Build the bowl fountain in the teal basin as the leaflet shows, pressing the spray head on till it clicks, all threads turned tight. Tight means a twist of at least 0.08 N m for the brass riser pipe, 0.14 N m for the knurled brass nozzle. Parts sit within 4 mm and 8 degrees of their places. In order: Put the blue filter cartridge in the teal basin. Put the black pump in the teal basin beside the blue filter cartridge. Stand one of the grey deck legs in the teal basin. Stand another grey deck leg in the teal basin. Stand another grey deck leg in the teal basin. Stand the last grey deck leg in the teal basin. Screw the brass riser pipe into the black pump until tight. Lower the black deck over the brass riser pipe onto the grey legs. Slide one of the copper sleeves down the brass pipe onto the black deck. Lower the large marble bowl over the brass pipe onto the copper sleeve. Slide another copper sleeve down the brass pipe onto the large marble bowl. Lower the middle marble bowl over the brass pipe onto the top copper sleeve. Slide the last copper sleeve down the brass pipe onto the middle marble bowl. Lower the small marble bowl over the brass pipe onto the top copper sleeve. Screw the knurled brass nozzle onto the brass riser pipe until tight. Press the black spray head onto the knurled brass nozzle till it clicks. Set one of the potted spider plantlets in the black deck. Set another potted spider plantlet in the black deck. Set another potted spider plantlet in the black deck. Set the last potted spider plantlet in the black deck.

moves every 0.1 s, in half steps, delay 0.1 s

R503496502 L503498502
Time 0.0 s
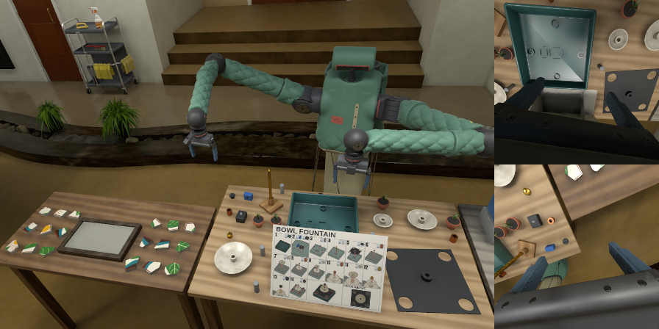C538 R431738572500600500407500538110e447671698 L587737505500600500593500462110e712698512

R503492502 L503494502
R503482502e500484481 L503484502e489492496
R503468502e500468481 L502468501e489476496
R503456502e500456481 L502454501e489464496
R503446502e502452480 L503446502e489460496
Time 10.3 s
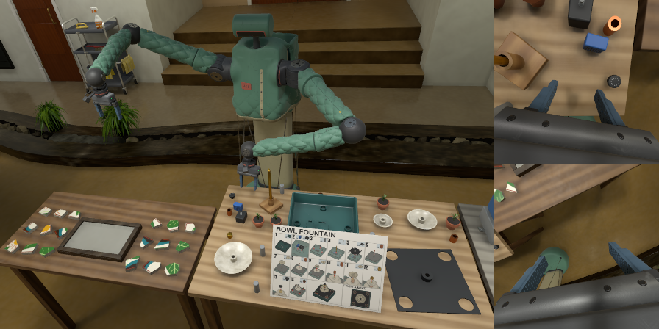C538 R310704627500600500407500538110e326636754 L478796578490597476409501541067e604710568

L530374485506500497500e533430508
L537372480506500497500e539436513
L543370474506500497500e544438519
L548376470509500496500e545446522
L555380465509500496500e548452526
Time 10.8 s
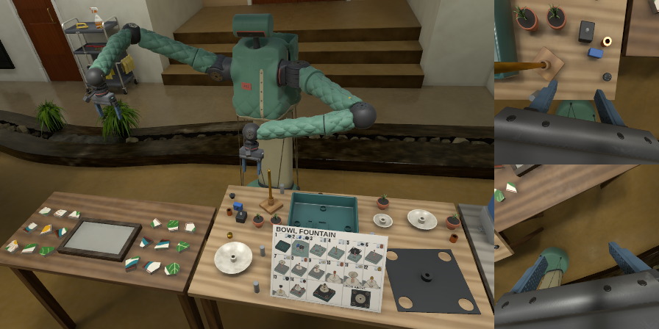C538 R310703627500600500407500538110e326636754 L486766574492598481409500541067e615693572

L561382464509500496500e548454528
L566386460509500496500e547456530
L572394457509500496500
L577400452509500496500
L584408448509500496500
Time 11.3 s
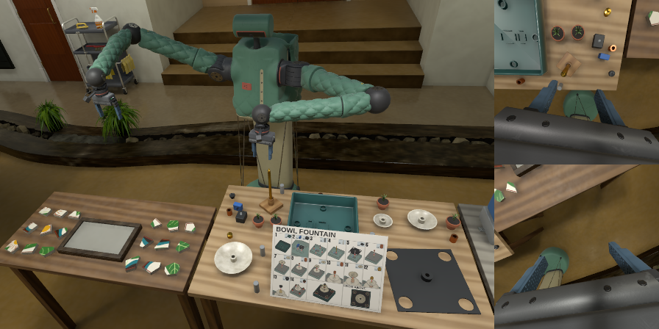C538 R310704627500600500407500538110e326636754 L501736563495599489409500541067e630681581

L593418441508500495500
L597432439508500495500e542490532
L598456437508498495500e538496530
L595482438506498497500e533504527
L575520451504500498500
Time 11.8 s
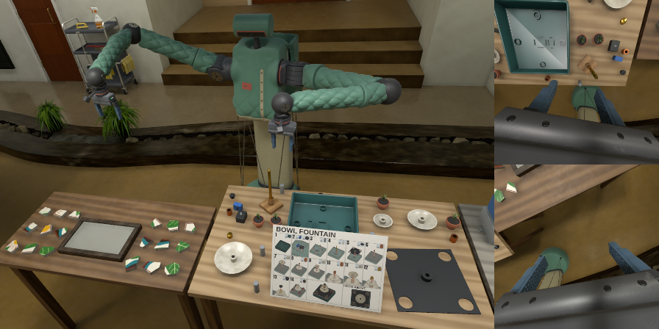C538 R310703627500600500407500538110e326636753 L525717547498600497409500541067e644678592

L555542465502500497500
L529544482
L514532492501500498500
L504514500
L502504504
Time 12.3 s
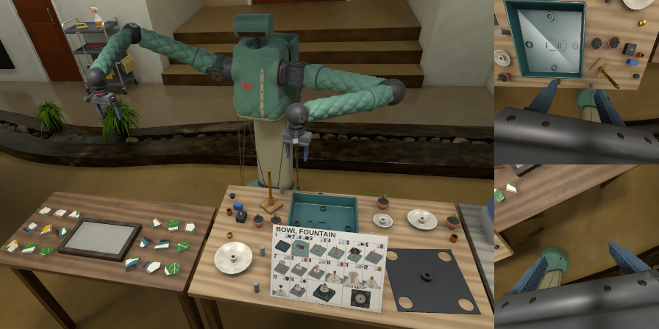C538 R310703627500600500407500538110e326636753 L537725539500600500409500541067e650682596

hold
hold
hold
hold
R502492501 L502494501
R501480503e500480481 L502482501e491482492
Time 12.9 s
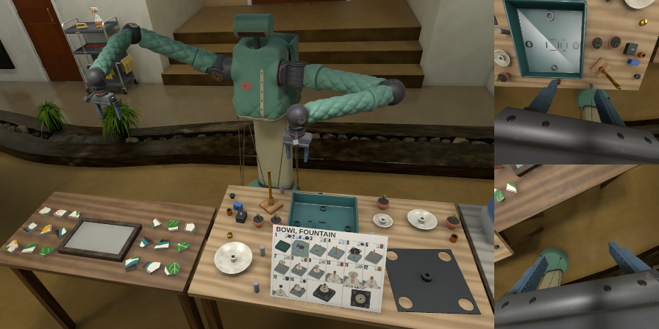C538 R310703627500600500407500538110e326636753 L537726539500600500409500541067e650682596

R502464504e500462481 L501464503e491464492
R502450504e501448482 L502448504e491454492
R502444504e502448480 L502442504e491456492
R502444504e502450480 L503446502e489456491
R503452502e501452479 L502454501e489458491
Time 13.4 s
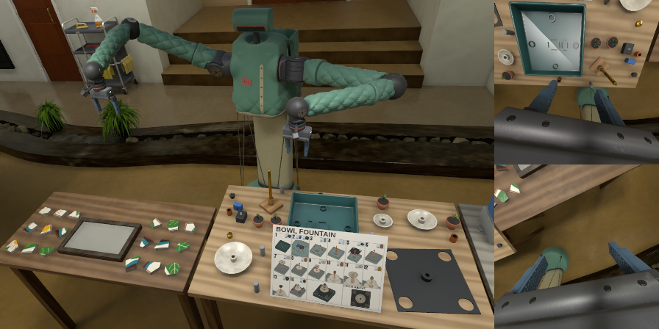C538 R310694627500600500407500538110e326628754 L537716539500600500409500541067e650674596

R502454501e501452479 L502456501e489458491
R502458501e501452479 L502458501e491458492
R501468503e500456481 L502470501e491462492
R502486504
hold
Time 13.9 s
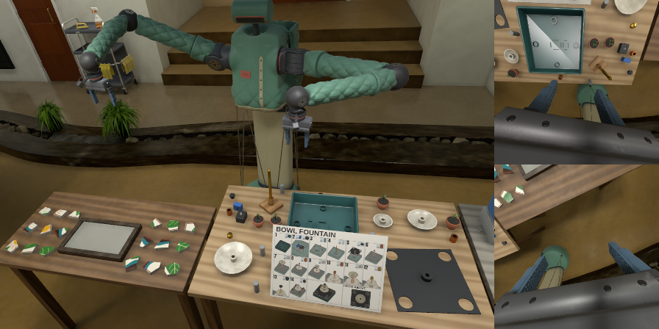C538 R310684627500600500407500538110e326617754 L537706539500600500409500541067e650663596

hold
hold
hold
L485506510499500502500
L465518516496500502500
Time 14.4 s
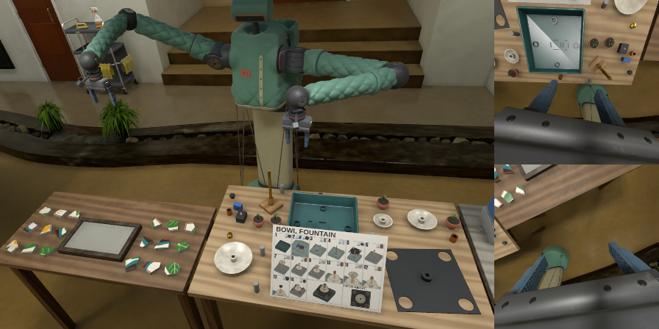C538 R310684627500600500407500538110e326616753 L537706539500600500409500541067e650662596

L440540523494500503500
L423560529491500504500
L412576532488500505500e449514456
L412582532487500506500e443518455
L412588532484502507500e443526455
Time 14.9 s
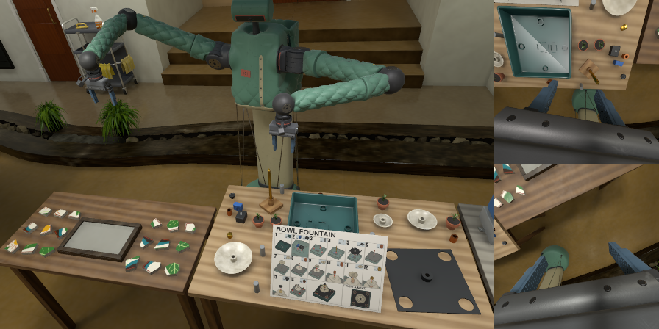C538 R310684627500600500407500538110e326616753 L521718545498600494409500541067e642665589

L417590530483502509500e438534456
L417596530482500510500e433538456
L424596527482500510500e434544459
Re499490478 L425598525481500509500e431548459
L425602525481500509500e424554460
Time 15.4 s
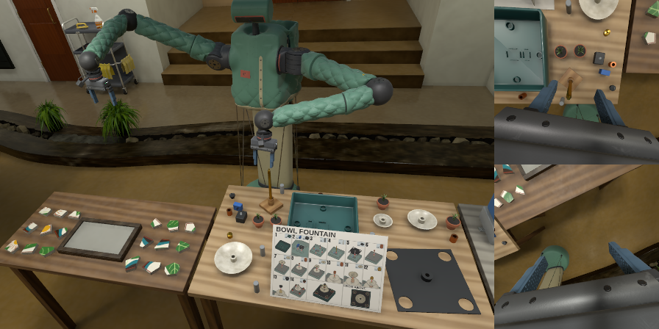C538 R310684627500600500407500538110e326617754 L498743552491597479409500541067e628672579

L430602524482500510500e425560465
L433604523483500509500e428568469
L437606521483500509500e423574473
L438608522483500509500e423576478
L445608519484500507500e429578483
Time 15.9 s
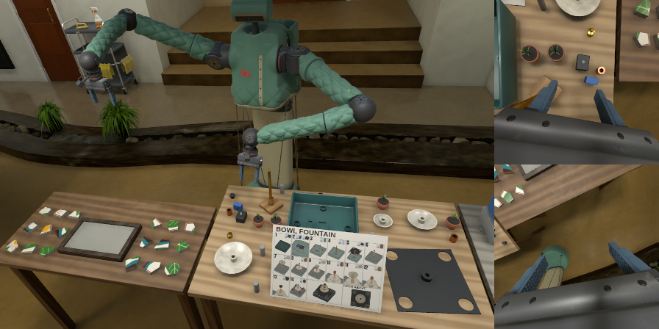C538 R310684627500600500407500538110e326616754 L479771558484592465409500541067e610688571

L450604517487500506500e430576489
L461592514490500506500e440570495
L472576512491500504500e453556498
L484552507
L491530504
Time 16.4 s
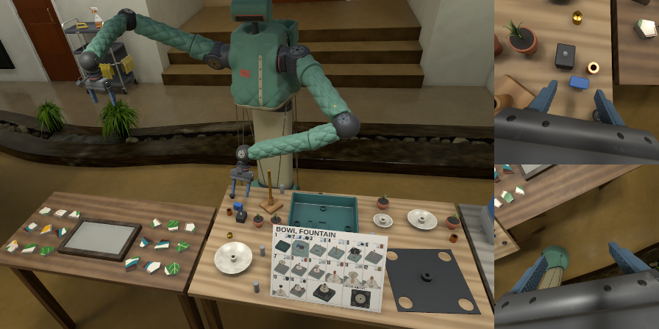C538 R310684627500600500407500538110e326616754 L467796562480587455409500541067e595705568

L497512501499500502500
hold
hold
L502498501
L502500501
L499512495
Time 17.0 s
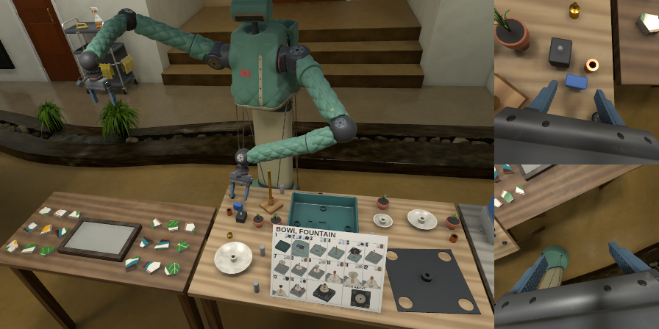C538 R310684627500600500407500538110e326616754 L465801562479587454409500541067e593708569

L496526486500502500500
L495534481
L493534480
L495528485e478514498
L498518492e480508498
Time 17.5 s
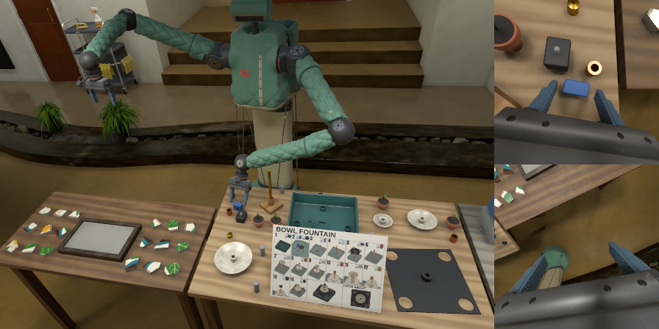C538 R310684627500600500407500538110e326616754 L463808559479587455409500542067e591712569

L500508496
hold
hold
L502496501500500500470
hold
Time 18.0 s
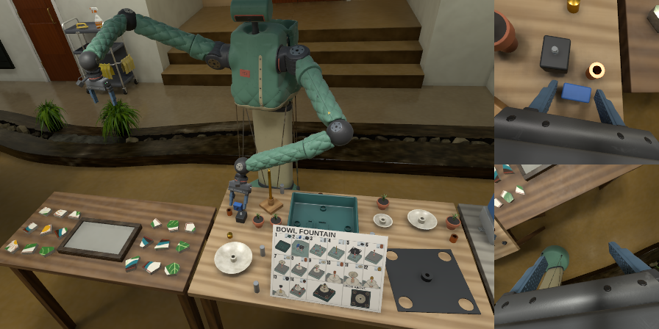C538 R310684627500600500407500538110e326616754 L463811557479587455409500542067e590713569

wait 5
L503498502500500500490
hold
hold
hold
hold
L504476500500498500500
L505452499500496500500
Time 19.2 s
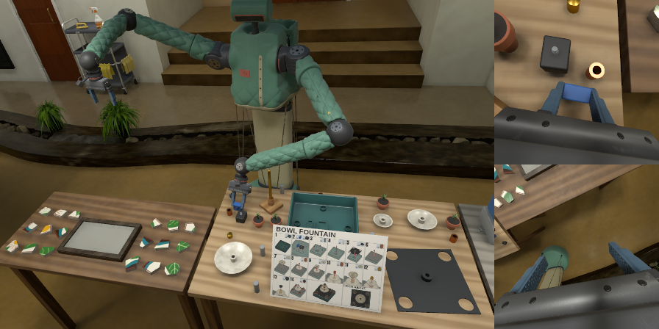C538 R310684627500600500407500538110e326616754 L463811557479587455409500542044e590713569

L512420495500488500500e505464491
L523396493500480500500e512452491
L536380486500472500500e523446493
L549378480500464500500e528448496
L562382474500458500500e531452499
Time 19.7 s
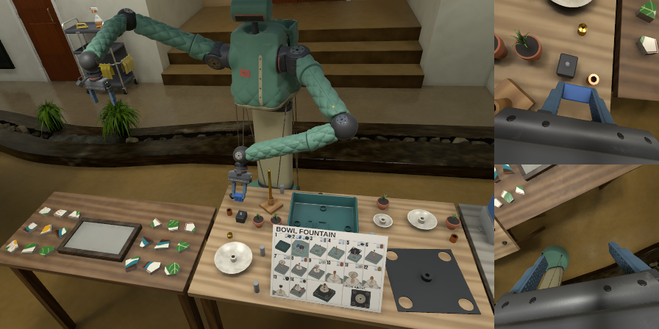C538 R310684627500600500407500538110e326616754 L467790556485587452404500529044e595703568

L572390468500454500500e533456503
L584400464500450500500e540460507
L595408461500448500500e542462511
L608422455501444498500e549468515
L615444451501444498500e552478519
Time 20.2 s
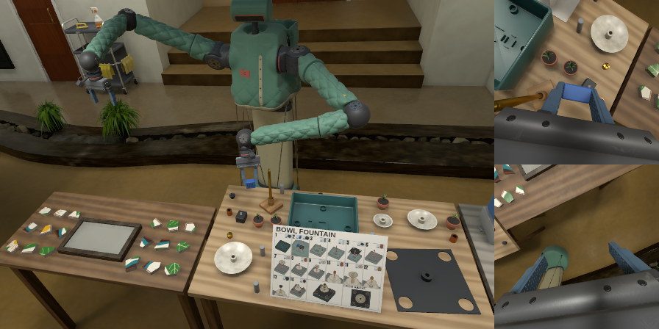C538 R310684627500600500407500538110e326616754 L486762547505587450401499488044e608691570

L624466448498442499500e556488524
L627492447498442499500e550502525
L626516449500440500500e546510525
L616538452500444500500e536518521
L607558456500446500500e527526518
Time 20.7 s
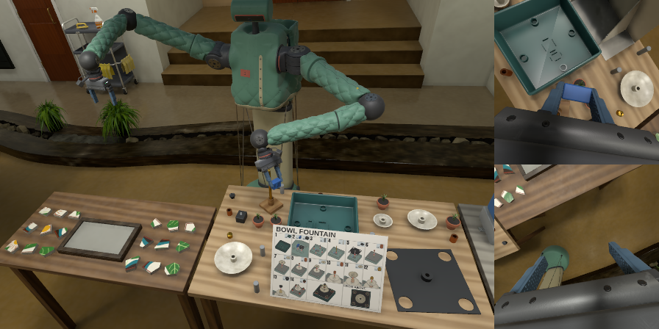C538 R310683627500600500407500538110e326616754 L516757534529587460420499440044e624688577

L599576463500448500500e515532514
L586590469500452500500
L579598472500456500500
L568602475500460500500
L556602480498464499500
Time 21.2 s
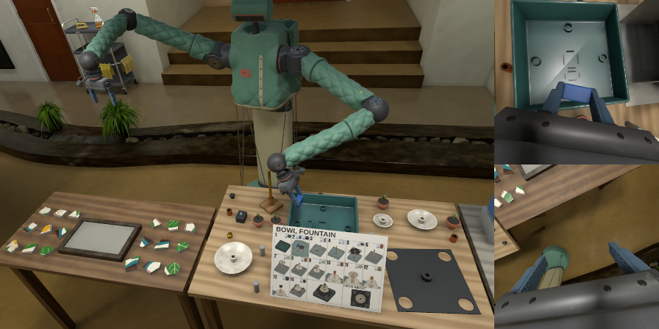C538 R310684627500600500407500538110e326616754 L541778524544587477455500411044e630696582

L543592486498472499500e478538494
L531572491499482502500
L519548495499488502500
L511532497500492500500
L504514500
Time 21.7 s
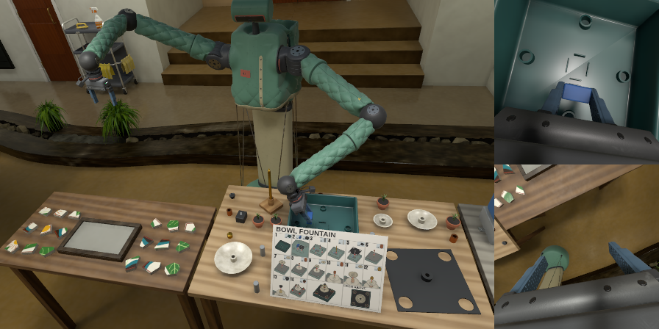C538 R310684627500600500407500538110e326617754 L551800520548587488476500403044e629704583

hold
hold
hold
hold
L502506501
L501516503
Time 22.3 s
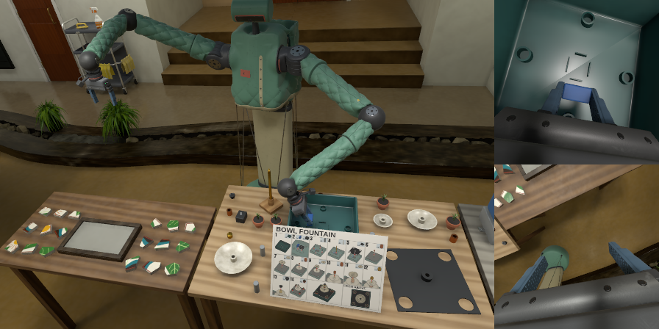C538 R310684627500600500407500538110e326616754 L551802520549587489478500403044e628705583

L502520504
L503518502
L502514501
L502510501
L502506501
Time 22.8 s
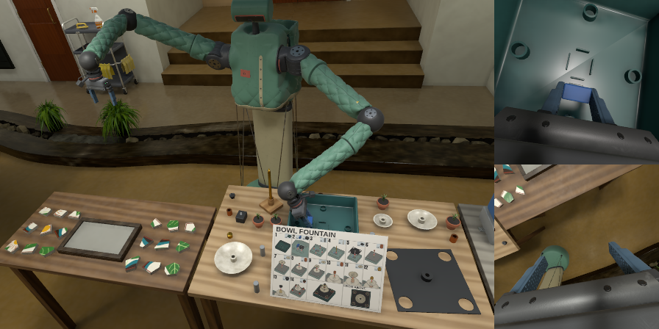C538 R310684627500600500407500538110e326616754 L551807520549587489478500403044e627708582

hold
hold
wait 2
L502498501499500502510
hold
hold
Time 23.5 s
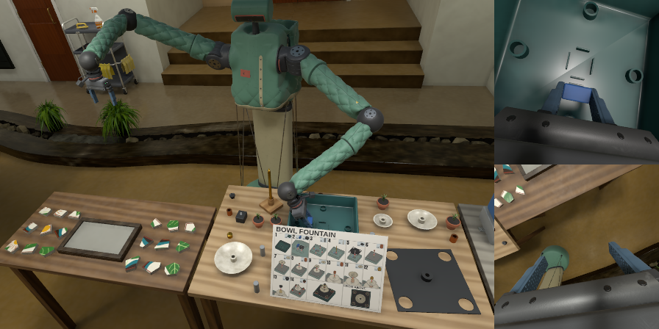C538 R310684627500600500407500538110e326616754 L551808520548587489478500403052e626708582

L503498502
hold
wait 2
L492480502
L481462505500502500500
L468442507499514502500
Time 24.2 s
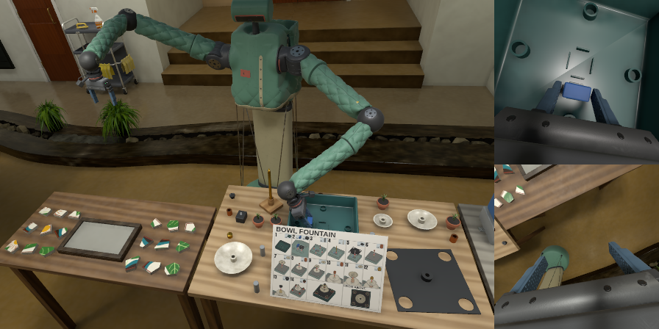C538 R310684627500600500407500538110e326617754 L550805520548587488478499403054e627708582

L460434509501528503523e493472489
L451432508501548503500e494468490
L444438509502564504500e500470493
L441448509504572505500e500476496
L439458508504572505500e500478496
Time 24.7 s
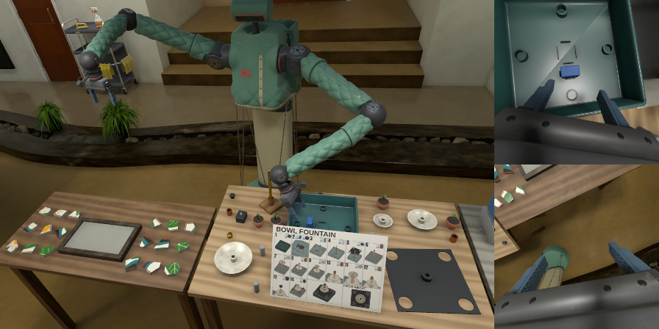C538 R310684627500600500407500538110e326616754 L538790522538588472442499418077e628700581

L439468508504574505500e499484497
L441476509505574503500e498488496
L442482512505574503500e498488496
L441486514505572503500e496488495
L441490514506572501500e492490493
